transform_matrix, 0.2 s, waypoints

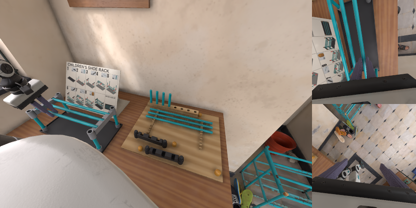R 300 -420 266, 0 0 -100, -57 -82 0, 128. L 140 737 145, 20 7 -98, -91 -34 -21, 13. Base. Head 40 40. Camera 135 55 574, 59 49 -64, 64 -77 0
right matrix: 0.821 -0.571 0.002 0.300 -0.571 -0.821 0.003 -0.420 0.000 -0.003 -1.000 0.266; gripper: 0.128
left matrix: 0.352 -0.915 0.198 0.140 -0.936 -0.345 0.070 0.737 0.004 -0.210 -0.978 0.145; gripper: 0.013
base: 0.000 0.000 0.000
head: 0.699 0.696

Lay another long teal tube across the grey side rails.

right matrix: 0.823 -0.568 0.000 0.301 -0.568 -0.823 0.003 -0.420 -0.002 -0.002 -1.000 0.266
left matrix: 0.356 -0.916 0.184 0.140 -0.935 -0.349 0.067 0.737 0.003 -0.196 -0.981 0.139; gripper: 0.000
base: -0.001 0.000 -0.001
head: 0.696 0.696
